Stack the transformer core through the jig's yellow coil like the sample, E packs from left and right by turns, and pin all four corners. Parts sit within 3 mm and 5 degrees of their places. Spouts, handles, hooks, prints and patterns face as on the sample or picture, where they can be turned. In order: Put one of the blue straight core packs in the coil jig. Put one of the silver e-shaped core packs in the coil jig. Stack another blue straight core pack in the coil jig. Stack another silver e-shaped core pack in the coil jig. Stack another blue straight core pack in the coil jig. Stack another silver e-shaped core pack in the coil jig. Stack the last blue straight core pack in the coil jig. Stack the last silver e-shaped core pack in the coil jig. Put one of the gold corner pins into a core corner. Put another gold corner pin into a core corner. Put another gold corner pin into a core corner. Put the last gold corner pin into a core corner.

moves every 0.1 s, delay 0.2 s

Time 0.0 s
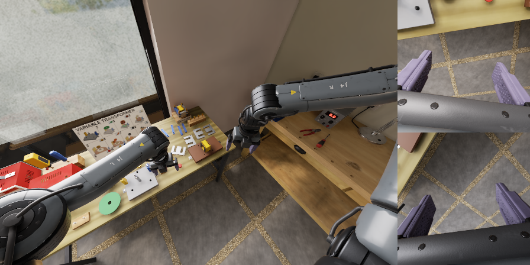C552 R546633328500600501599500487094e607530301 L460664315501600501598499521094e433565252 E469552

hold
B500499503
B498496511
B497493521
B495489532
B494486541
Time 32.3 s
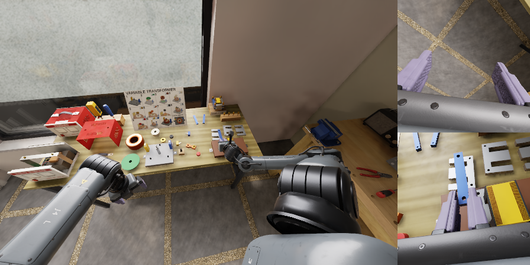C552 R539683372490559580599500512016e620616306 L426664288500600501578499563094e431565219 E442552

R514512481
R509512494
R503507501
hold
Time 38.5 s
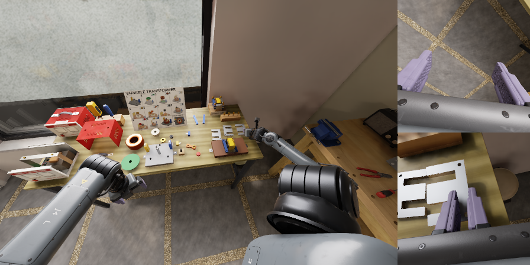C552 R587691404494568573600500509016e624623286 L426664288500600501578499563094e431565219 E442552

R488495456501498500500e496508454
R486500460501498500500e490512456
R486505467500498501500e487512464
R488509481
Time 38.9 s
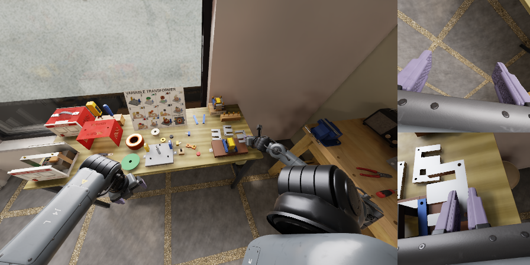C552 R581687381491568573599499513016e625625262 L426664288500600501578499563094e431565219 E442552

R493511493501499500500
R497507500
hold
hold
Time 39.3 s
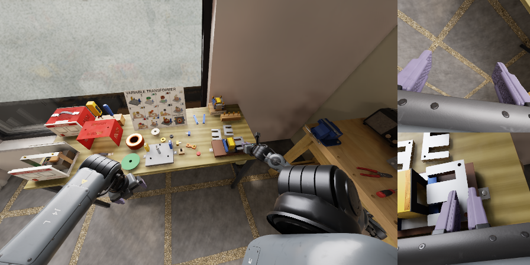C552 R577692373490568573599499514016e622628256 L426664288500600501578499563094e431565219 E442552

R500498501501500501500
hold
hold
R497500499
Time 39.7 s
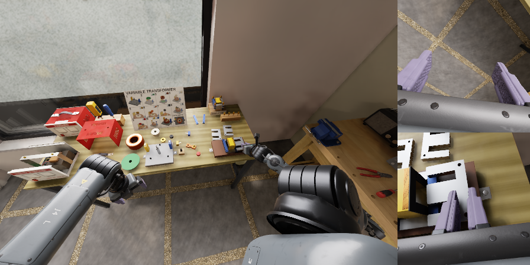C552 R577692374490568573599500514016e622628256 L426664288500600501578499563094e431565219 E442552

R493501499500501501500
R489501498
R487500498
R487499498
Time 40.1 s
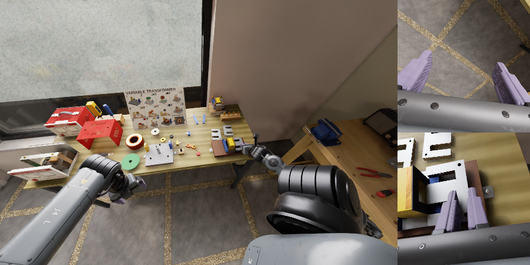C552 R574693373490568573599500513016e620629256 L426664288500600501578499563094e431565219 E442552

R487499499
R489499499
R491500499500500500510
R495500499500500500504
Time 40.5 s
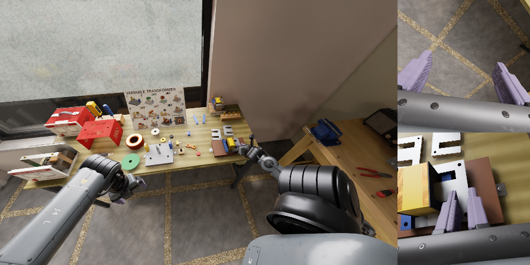C552 R569693372490568573599500513016e619631257 L426664288500600501578499563094e431565219 E442552

hold
R499500500
hold
R500501500
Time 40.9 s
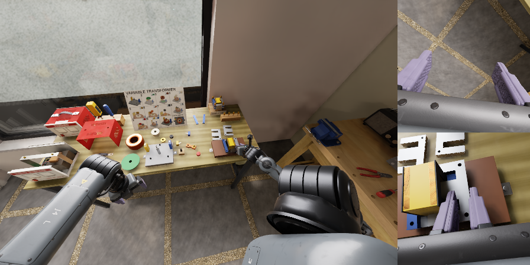C552 R567693372490568573599500513020e618632257 L426664288500600501578499563094e431565219 E442552

hold
hold
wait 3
R500493500
R501486500
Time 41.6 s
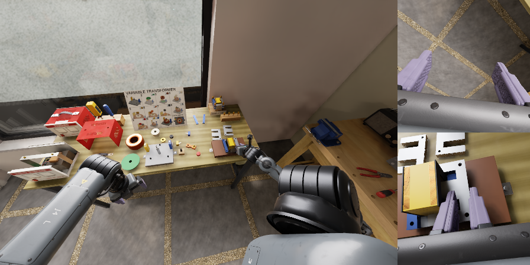C552 R567693372490568573599500513020e618632257 L426664288500600501578499563094e431565219 E442552

R504485504e503496500
R509488508e504496503
R515494514e506496508
R519501518500499500500e505497512
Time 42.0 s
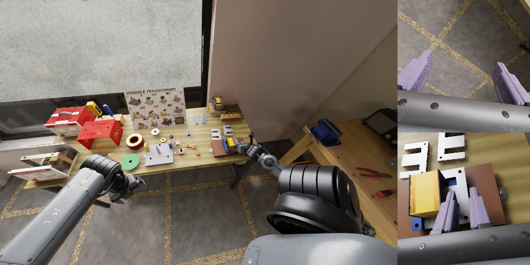C552 R569687374490568573599501513020e620630258 L426664288500600501578499563094e431565219 E442552

R514508515
R507514508
R501514502
R497510500
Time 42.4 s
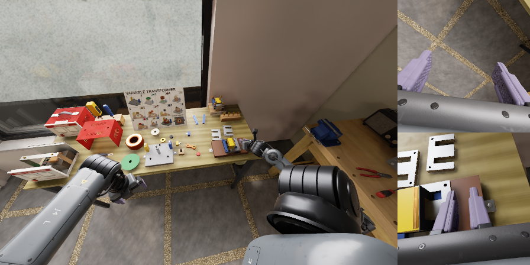C552 R575690380489568573599501514020e620630262 L426664288500600501578499563094e431565219 E442552

R493505499
R489501498
R489500498
R490500499
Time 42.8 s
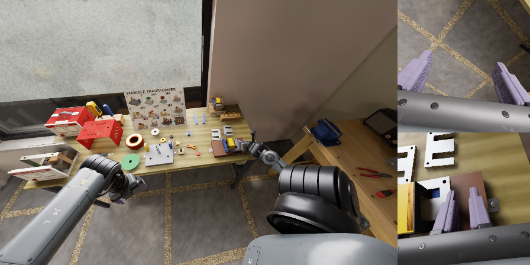C552 R572693380489568573599500514020e619632262 L427664288500600501578499563094e431565219 E442552

R493500499
R496500499
R498500500
R499500500
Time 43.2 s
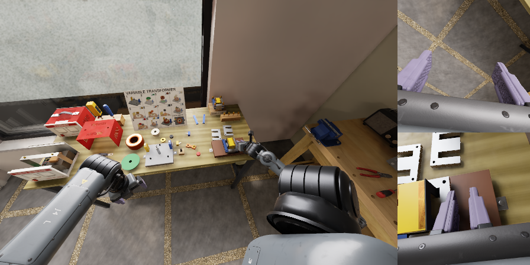C552 R570693379489568573599500514020e618632263 L426664288500600501578499563094e431565219 E442552

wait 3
R503488502
R505477506501501500500
R493472517502502500500
R477474527502503500500e489511527
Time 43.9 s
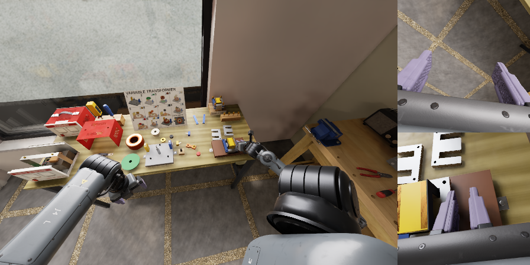C552 R570689380489568573599500514020e620631263 L426664288500600501578499563094e431565219 E442552

R465480534502504500500e481517536
R462489535502504500510e477516541
R461494535502504500500e475513544
R460498534502504500500e474509545
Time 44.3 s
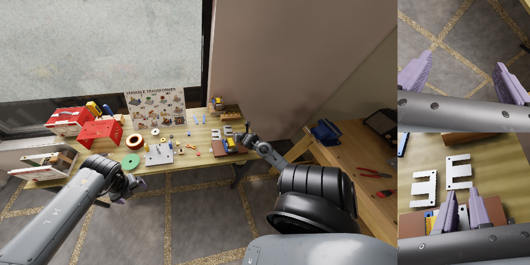C552 R559680392493565575600500509020e612637278 L426664288500600501578499563094e431565219 E442552

R459499534503504500500e472505545
R459500534503504500500e469502545
R459500534503504500500e466500544
R460501533502504500500e463499541
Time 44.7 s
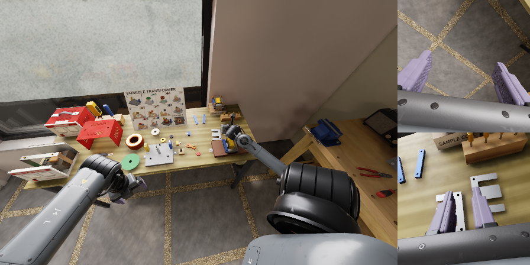C552 R541679408498563578600500503030e599640298 L426664288500600501578499563094e431565219 E442552

R462504532502504500500e460498536
R463507531502504500500e456497532
R465512529502503500500e455496526
R469519525502503500500e454497520
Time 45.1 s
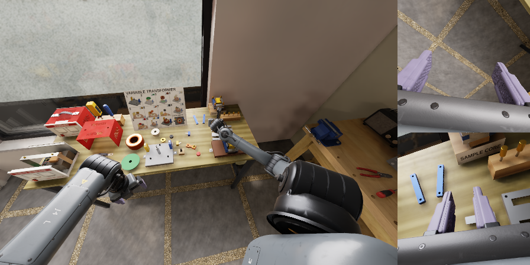C552 R524680423503560580600500496030e581639315 L426664288500600501578499563094e431565219 E442552

R476527518502502500500e457498512
R483532512501501501500e463499507
R491529505
R496522500500500500500
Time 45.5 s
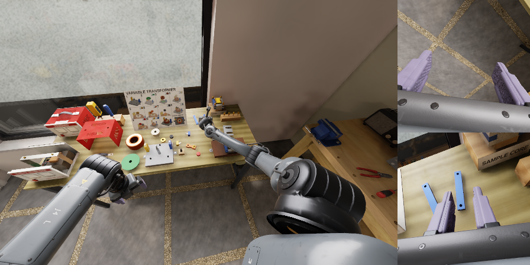C552 R512689433507557582600500492030e562637322 L426664288500600501578499563094e431565219 E442552

R499512499
hold
R500501499
hold
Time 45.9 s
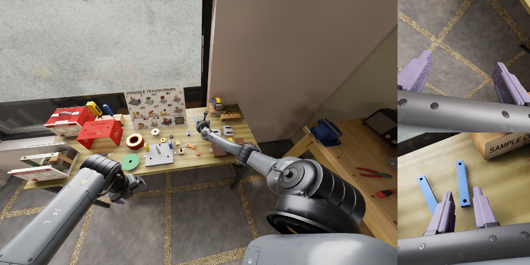C552 R510697434507557582600500491030e558637322 L426664288500600501578499563094e431565219 E442552

hold
hold
R500507504
R500514506
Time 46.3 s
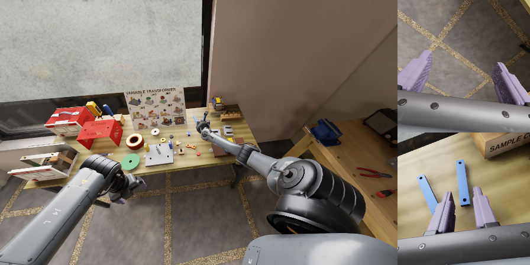C552 R510697434507557582600500491030e558637322 L426664288500600501578499563094e431565219 E442552

R500514504
R500510502
R500506501
hold
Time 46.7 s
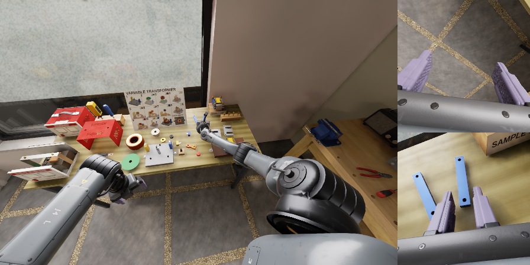C552 R510702436507557582600500491030e553636323 L426664288500600501578499563094e431565219 E442552

hold
R501500499500500500470
hold
R500500500
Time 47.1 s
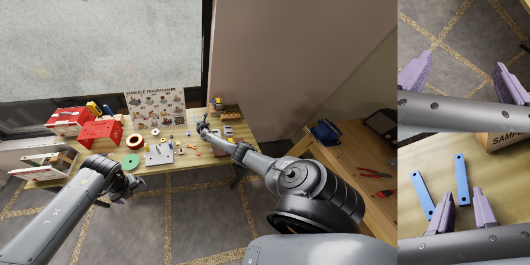C552 R510703436507557582600500492030e553636323 L426664288500600501578499563094e431565219 E442552

hold
hold
hold
hold
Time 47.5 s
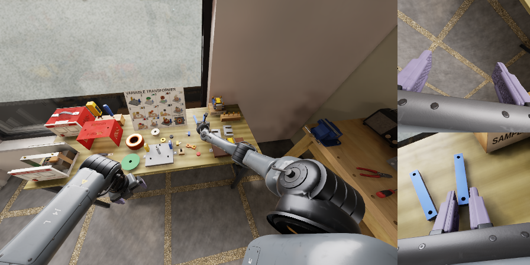C552 R510703436507557582600500491016e553636323 L426664288500600501578499563094e431565219 E442552

hold
R500492500
R501482500
R503470499
R506461495
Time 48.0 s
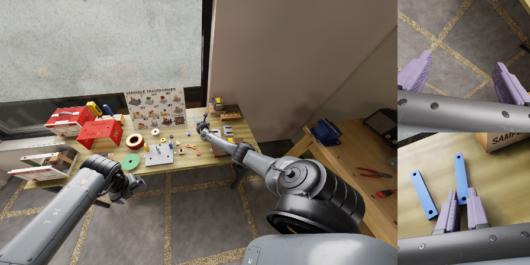C552 R510701436507557582600500491016e556636323 L426664288500600501578499563094e431565219 E442552

R512460487500498500500e539504492
R519463479
R526470472501498500500
R530478468501497500500
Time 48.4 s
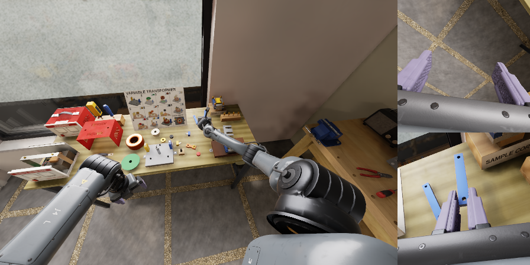C552 R514684431506558581600500493016e573638320 L426664288500600501578499563094e431565219 E442552

R532487465500497500500e548500473
R533493463500497500500e544499469
R533498463501497500500e543496467
R534500463501497500500e541493466
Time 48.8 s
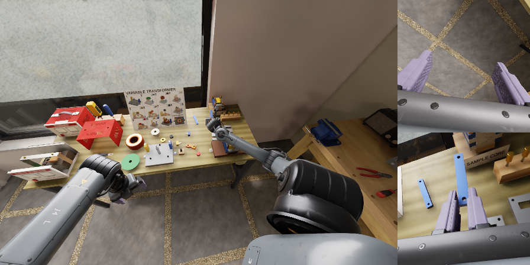C552 R527676416502558582600500498016e594637308 L427664288500600501578499563094e431565219 E442552

R534500463500497500500e539491463
R534500463500496500500e537488462
R533500463500496500500e535485462
R533500463501497500500e532482461
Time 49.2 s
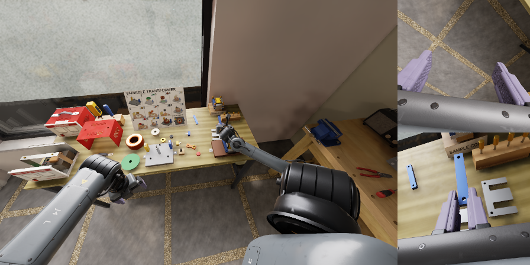C552 R542675399497557582600500503016e612633292 L426664288500600501578499563094e431565219 E442552

R532501464501497500500
R531502464500497500500
R529504464500497500500e517483455
R526507465500497500500e503496443
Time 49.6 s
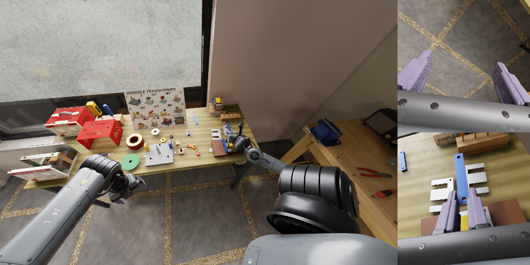C552 R556676383493557582600500509016e626624275 L426664288500600501578499563094e431565219 E442552

R518514468500497500500e494503446
R510519473501498500500e493502464
R502518485501499500500e495503484
R497515496e494506497
